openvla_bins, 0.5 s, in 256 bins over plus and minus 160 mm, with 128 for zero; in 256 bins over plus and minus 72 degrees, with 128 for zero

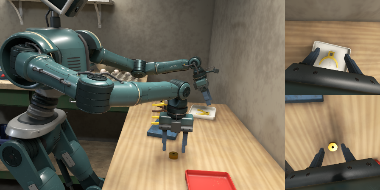R 109 182 879, -3 96 29, 99 7 -11, 54. L 343 28 1314, 37 92 12, -30 24 -92, 80. Base. Camera 441, 4 -96 -27

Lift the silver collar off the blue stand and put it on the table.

132 40 123 139 182 138 126 128 128 128 128 128 128 185 128 128 128
